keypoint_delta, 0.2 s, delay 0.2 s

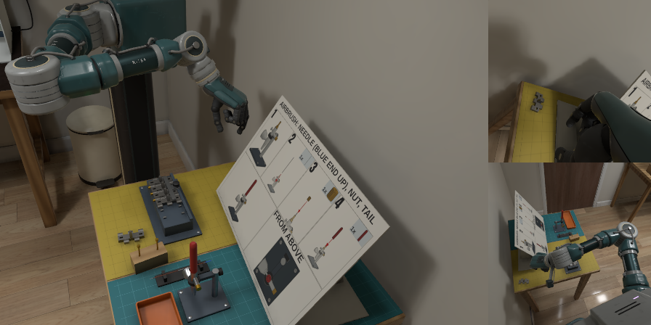R 2 563 862, 0 99 -14, 99 -2 -10, 20, tips 15 22 124, 15 71 126, 6 43 74, -10 40 66, -21 39 60. Camera 703, 4 61 79, 100 -7 0

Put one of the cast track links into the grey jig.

R578559526504497480512498502t500500500i500500500m500500500r500500500l500500500
